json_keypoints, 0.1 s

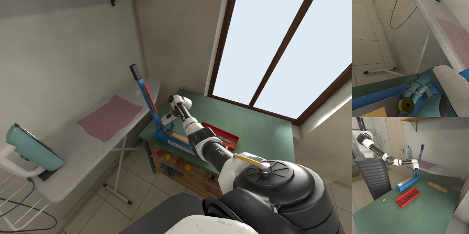R 543 -295 97, 0 0 -100, 32 95 0, 19, tips 15 30 124, 24 65 125, 7 64 125, -10 43 56, -22 42 51. Base. Head -33 46. Camera 60 -47 793, 58 -37 -72, -54 -84 0
{"arm": {"points": [543.4, -295.5, 217.3, 536.9, -313.8, 97.3, 549.3, -276.5, 97.4], "thumb": [15.4, 29.8, 124.2], "index": [23.5, 64.5, 125.1], "middle": [6.5, 63.6, 125.1], "ring": [-9.8, 42.8, 56.2], "little": [-21.8, 42.1, 51.0]}, "base": [0.0, 0.0, 0.000], "head": [-0.569, 0.808]}

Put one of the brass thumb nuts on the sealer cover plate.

{"arm": {"points": [542.8, -295.2, 216.4, 535.5, -304.7, 96.4, 549.5, -284.7, 96.4], "thumb": [17.1, 45.5, 119.5], "index": [21.9, 55.7, 122.7], "middle": [5.9, 57.0, 123.0], "ring": [-9.9, 43.0, 56.1], "little": [-21.2, 41.3, 51.6]}, "base": [-0.1, 0.0, 0.000]}
